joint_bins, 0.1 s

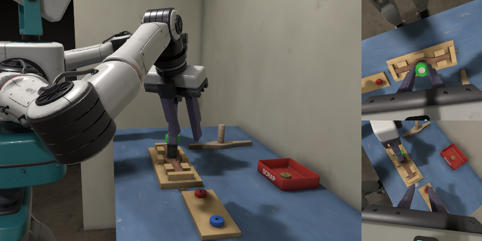R joints 84 76 -56 127 -78 88 11, 401 -251 166, 32 30 -90, 67 -74 0, 45. L joints 103 4 -92 82 -77 91 61, 434 -48 93, 0 0 -100, 29 96 0, 41. Torso joints 297. Base. Camera 128 -975 375, 33 92 -23, 94 -33 2

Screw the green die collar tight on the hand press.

128 128 128 128 128 128 128 89 126 128 130 128 126 130 89 61 128 128 128 128
